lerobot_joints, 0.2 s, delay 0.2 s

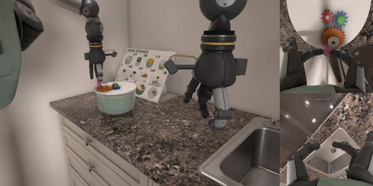R joints 120 -3 -119 75 -68 38 75, 564 41 200, -2 1 -100, -4 100 1, 30, tips 0 -25 129, 23 103 129, 0 22 131, -23 102 130. L joints 40 132 -55 131 -65 16 -144, 213 558 164, -1 5 -100, 38 -92 -5, 18, tips 0 20 129, 23 -85 143, 0 -16 131, -23 -78 145. Torso joints 798. Base. Camera 436 -333 386, -3 95 -31, 100 3 -2
{"right_j1.pos": 119.8, "right_j2.pos": -3.2, "right_j3.pos": -119.0, "right_j4.pos": 74.8, "right_j5.pos": -67.7, "right_j6.pos": 37.6, "right_j7.pos": 75.4, "right_grip.pos": 24, "right_thumb_x.pos": 0.0, "right_thumb_y.pos": -25.2, "right_thumb_z.pos": 129.4, "right_index_x.pos": 23.0, "right_index_y.pos": 102.5, "right_index_z.pos": 129.0, "right_middle_x.pos": 0.0, "right_middle_y.pos": 22.4, "right_middle_z.pos": 130.8, "right_ring_x.pos": -23.0, "right_ring_y.pos": 101.5, "right_ring_z.pos": 130.2, "left_j1.pos": 39.8, "left_j2.pos": 132.0, "left_j3.pos": -55.1, "left_j4.pos": 131.3, "left_j5.pos": -65.4, "left_j6.pos": 15.8, "left_j7.pos": -144.2, "left_grip.pos": 14, "left_thumb_x.pos": 0.0, "left_thumb_y.pos": 19.8, "left_thumb_z.pos": 129.1, "left_index_x.pos": 23.0, "left_index_y.pos": -84.9, "left_index_z.pos": 142.6, "left_middle_x.pos": 0.0, "left_middle_y.pos": -16.0, "left_middle_z.pos": 130.7, "left_ring_x.pos": -23.0, "left_ring_y.pos": -77.7, "left_ring_z.pos": 144.9, "t1.pos": 798.1, "forward.pos": 0.0, "left.pos": 0.0, "turn_left.pos": 0.0}

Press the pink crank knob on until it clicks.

{"right_j1.pos": 119.8, "right_j2.pos": -3.2, "right_j3.pos": -119.0, "right_j4.pos": 74.8, "right_j5.pos": -67.7, "right_j6.pos": 37.6, "right_j7.pos": 75.4, "right_grip.pos": 24, "right_thumb_x.pos": 0.0, "right_thumb_y.pos": -25.1, "right_thumb_z.pos": 129.5, "right_index_x.pos": 23.0, "right_index_y.pos": 102.8, "right_index_z.pos": 129.2, "right_middle_x.pos": 0.0, "right_middle_y.pos": 22.6, "right_middle_z.pos": 130.9, "right_ring_x.pos": -23.0, "right_ring_y.pos": 103.0, "right_ring_z.pos": 128.8, "left_j1.pos": 40.7, "left_j2.pos": 134.2, "left_j3.pos": -53.5, "left_j4.pos": 129.7, "left_j5.pos": -66.3, "left_j6.pos": 21.1, "left_j7.pos": -146.5, "left_grip.pos": 22, "left_thumb_x.pos": 0.0, "left_thumb_y.pos": 24.5, "left_thumb_z.pos": 129.0, "left_index_x.pos": 23.0, "left_index_y.pos": -98.3, "left_index_z.pos": 132.8, "left_middle_x.pos": 0.0, "left_middle_y.pos": -22.6, "left_middle_z.pos": 130.6, "left_ring_x.pos": -23.0, "left_ring_y.pos": -99.5, "left_ring_z.pos": 131.7, "t1.pos": 798.1, "forward.pos": 0.0, "left.pos": 0.1, "turn_left.pos": 0.0}
